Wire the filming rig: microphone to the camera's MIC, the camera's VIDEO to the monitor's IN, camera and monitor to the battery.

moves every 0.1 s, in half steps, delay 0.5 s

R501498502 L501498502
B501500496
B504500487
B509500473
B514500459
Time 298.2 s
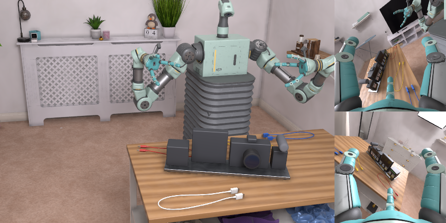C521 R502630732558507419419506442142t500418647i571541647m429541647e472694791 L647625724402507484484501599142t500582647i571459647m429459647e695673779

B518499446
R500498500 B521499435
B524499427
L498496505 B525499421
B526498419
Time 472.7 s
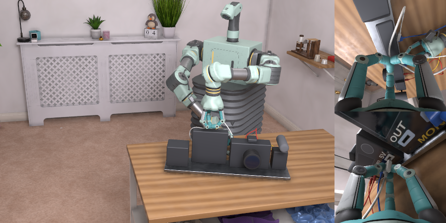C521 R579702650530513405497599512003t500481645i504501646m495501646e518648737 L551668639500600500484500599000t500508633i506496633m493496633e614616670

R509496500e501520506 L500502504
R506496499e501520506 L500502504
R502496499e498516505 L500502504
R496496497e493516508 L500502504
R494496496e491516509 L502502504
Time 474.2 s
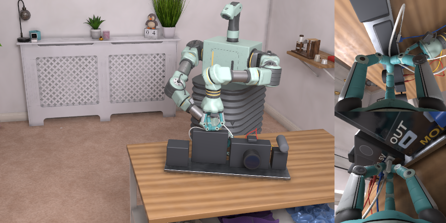C521 R580702649530512405498599512003t500481645i504502646m495501646e516657741 L551670639500600500484500599000t500508633i506496633m493496633e615617669

R496494493 L501528502
R496494488502502499500e504504500 L501532502
R496494482506502499500e504500498 L501536502
R494494474511502499500e504496496 L501536502i479513479
R494492470511500499500t500532478
R492492466511500499500 L502536499i479513480m521513480
hold
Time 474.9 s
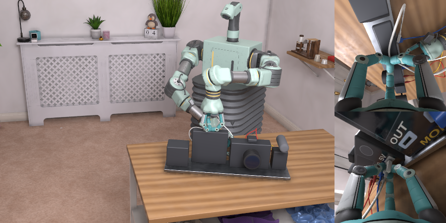C521 R580702649530512405498599512003t500482645i504502646m495502646e516657741 L551671639499600500484500599000t500507633i506496632m493496633e615618669

R492494470504502500500
hold
hold
hold
R490494480t500530480 L503528501
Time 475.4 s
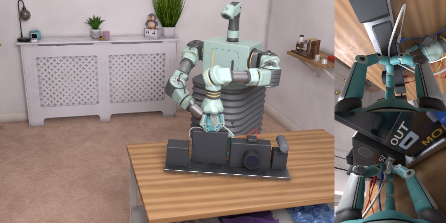C521 R580701647531518407499598518002t500483644i504503646m495502647e516656740 L551671640499600499484501599000t500507632i506496632m493496632e614619669

R491494487 L503520501
R492496493 L502508499
R492496497 L502494499
R494494496 L501486502
R494494496 L501480502
L502480504
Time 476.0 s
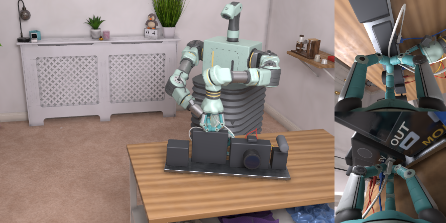C521 R580701647531519407498598519002t500483643i503503646m495503647e516655740 L551671640499600499484501599000t500507632i506496632m494496632e614619669

hold
hold
hold
hold
R493496504496494500500
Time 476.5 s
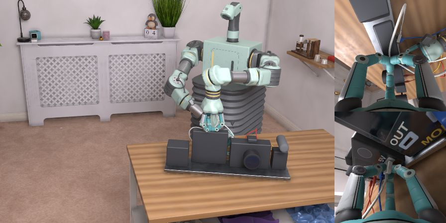C521 R580702648530519407499598519002t500483644i504503646m495503647e515655740 L551670639500600500484500599000t500508633i506496633m494496633e614617669

R492498511493488499500 L499498503
R492500515487480497500
R494500514487478497500t500531479
R496500511 L500498504
R498498505
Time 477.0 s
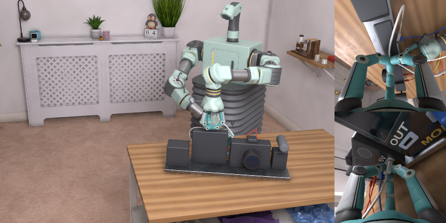C521 R580701648531519407498598519002t500483644i504503646m495503647e515655741 L551669639500600500484500599000t500508633i506496633m494496633e615616669

R502496499497496499500 L502500504
R505498497
R508496498
R510496497
R511496499 L499498503
